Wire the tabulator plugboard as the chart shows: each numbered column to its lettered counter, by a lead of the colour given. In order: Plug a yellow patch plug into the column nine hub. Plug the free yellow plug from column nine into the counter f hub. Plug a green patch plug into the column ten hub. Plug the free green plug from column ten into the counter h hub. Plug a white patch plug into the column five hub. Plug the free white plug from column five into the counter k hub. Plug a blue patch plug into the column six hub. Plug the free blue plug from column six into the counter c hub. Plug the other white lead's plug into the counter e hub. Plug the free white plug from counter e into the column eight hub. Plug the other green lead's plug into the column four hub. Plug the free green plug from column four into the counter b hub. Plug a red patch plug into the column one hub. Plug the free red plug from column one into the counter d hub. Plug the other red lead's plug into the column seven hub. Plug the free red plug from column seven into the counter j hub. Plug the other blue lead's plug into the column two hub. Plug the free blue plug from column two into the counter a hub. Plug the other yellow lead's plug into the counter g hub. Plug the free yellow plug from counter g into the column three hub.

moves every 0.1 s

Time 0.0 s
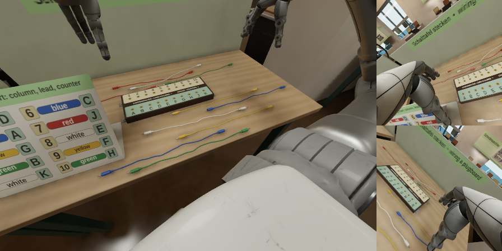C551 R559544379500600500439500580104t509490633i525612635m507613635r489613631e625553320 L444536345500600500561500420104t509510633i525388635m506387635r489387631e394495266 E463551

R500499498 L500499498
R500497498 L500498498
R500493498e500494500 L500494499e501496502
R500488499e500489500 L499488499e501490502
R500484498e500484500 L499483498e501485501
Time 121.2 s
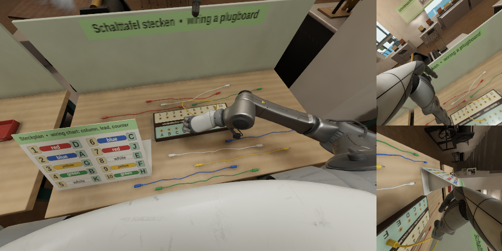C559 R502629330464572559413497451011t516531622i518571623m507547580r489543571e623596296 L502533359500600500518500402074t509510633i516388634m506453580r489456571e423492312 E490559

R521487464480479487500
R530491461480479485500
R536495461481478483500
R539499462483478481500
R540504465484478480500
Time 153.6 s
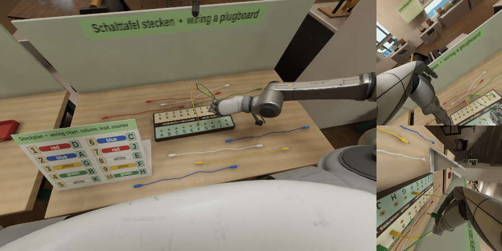C559 R531631354472558576406500465000t518539622i519562623m507548568r489547561e636553302 L502533359500600500518500402074t509510633i516388634m506453580r489456571e422491311 E490559

R501537494501500500500t499505498i501494497r500500499e496527501
R499528496t499506498e495519503
R498515497500500500500t499506498i501494497e496511503
Rt499506498i501495498
Rt499506498
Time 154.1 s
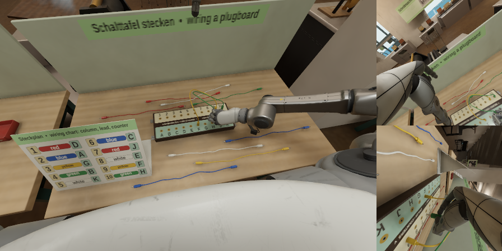C559 R532643352471557577406500465000t518539622i519562623m507548568r489547560e635562301 L502533359500600500518500402074t509510633i516388634m506453580r489456571e422491311 E490559

Rt499506498i501495498
R499499498t499506498
Rt499506498i501494498
Rt499506498
Rt499506498
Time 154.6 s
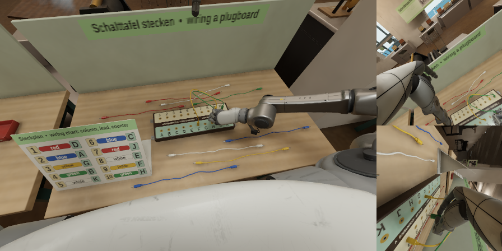C559 R532643352472558577406500465000t518539622i519562624m507548568r489547560e635562301 L502533359500600500518500402074t509510633i516388634m506453580r489456571e422491311 E490559

Rt499506497
Rt499506497
Rt499506498
Rt499506498
Rt499506498
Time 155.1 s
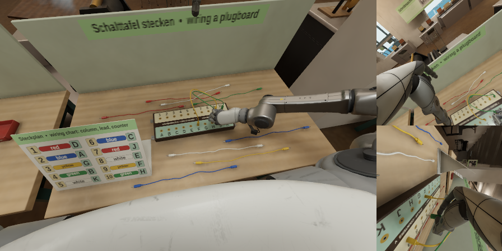C559 R532643352472558577406500465000t518539622i519562624m507548568r489547560e635562302 L502533359500600500518500402074t509510633i516388634m506453580r489456571e422491311 E490559

Rt499506498
Rt499506498
Rt499506498
Rt499506498
Rt499506498
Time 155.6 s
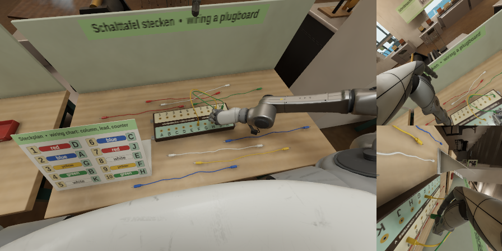C559 R532643352472558577406500465000t518539622i519562624m507548568r489547560e635562302 L502533359500600500518500402074t509510633i516388634m506453580r489456571e422491311 E490559

Rt499506498
Rt499506497
R499501498t499506497
R498509498501500503500t499506498
R498515498502500505500t499506498
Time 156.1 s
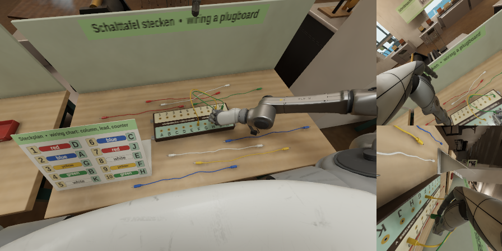C559 R532645352471557577406499465000t518539622i519562624m507548568r489547560e634563302 L502533359500600500518500402074t509510633i516388634m506453580r489456571e422491311 E490559

R498516498502500506500t499506498
R498515498501500505500t499506498
R499514498501500504500t499506498i501494497
R499513498t499506498
R499510498t499506498
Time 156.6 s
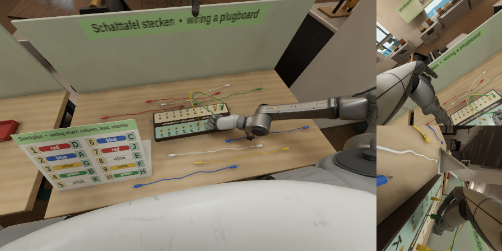C559 R531653352466553578407492465000t518539622i519562624m507548568r489547560e632569304 L502533359500600500518500402074t509510633i516388634m506453580r489456571e422491311 E490559

R499506498t499506497
R499505499t499506497i501495497
R499504499t499506498
R500504499t499507498i501494497
R500503499t499508497i501492496
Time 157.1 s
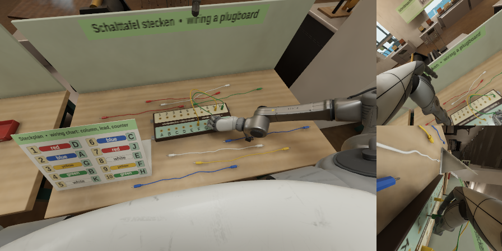C559 R531656352466552578407492465000t518539622i519562623m507548568r489547560e631571304 L502533359500600500518500402074t509510633i516388634m506453580r489456571e423491311 E490559

Rt499510497i501491496
Rt499511496i502489495
Rt499513495i502488494
Rt499514494i502487493
Rt499514494
